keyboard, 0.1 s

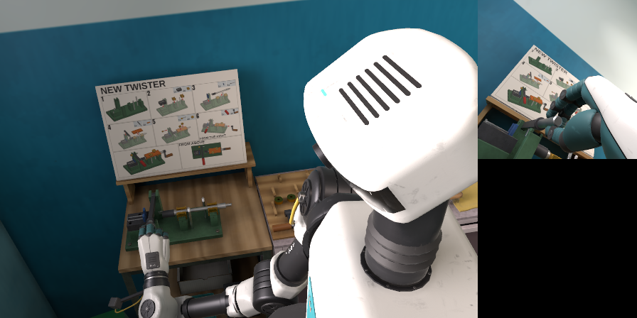R -298 792 771, -13 26 96, -4 -97 26, 3, tips 16 36 125, 25 58 125, 6 50 122, -10 43 56, -22 41 51. Base. Camera 911, -4 59 81, 100 7 0

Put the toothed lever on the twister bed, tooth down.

> f2 i1 x3
